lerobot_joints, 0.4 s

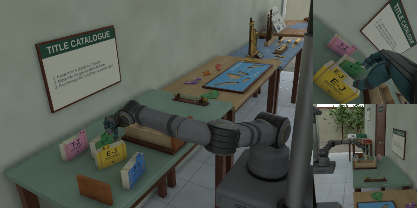R joints 98 -73 90 86 53 38 25, 599 211 132, 31 -11 -94, 89 -31 33, 44, tips 12 11 105, 17 67 105, 3 67 106. Torso joints 501. Base. Camera -160 915 677, 55 -73 -39, -82 -57 -7
{"j1.pos": 98.4, "j2.pos": -73.3, "j3.pos": 89.8, "j4.pos": 85.6, "j5.pos": 52.7, "j6.pos": 38.0, "j7.pos": 25.1, "grip.pos": 54, "thumb_x.pos": 12.4, "thumb_y.pos": 10.9, "thumb_z.pos": 104.6, "index_x.pos": 17.4, "index_y.pos": 67.2, "index_z.pos": 105.3, "middle_x.pos": 3.0, "middle_y.pos": 67.2, "middle_z.pos": 105.8, "t1.pos": 501.2, "forward.pos": 0.0, "left.pos": 0.0, "turn_left.pos": 0.0}

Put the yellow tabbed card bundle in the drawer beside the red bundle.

{"j1.pos": 99.5, "j2.pos": -73.1, "j3.pos": 91.2, "j4.pos": 83.2, "j5.pos": 50.4, "j6.pos": 37.7, "j7.pos": 28.0, "grip.pos": 54, "thumb_x.pos": 12.6, "thumb_y.pos": 10.6, "thumb_z.pos": 104.6, "index_x.pos": 17.4, "index_y.pos": 67.4, "index_z.pos": 105.3, "middle_x.pos": 3.1, "middle_y.pos": 67.3, "middle_z.pos": 105.8, "t1.pos": 500.9, "forward.pos": 0.1, "left.pos": 0.0, "turn_left.pos": 0.0}
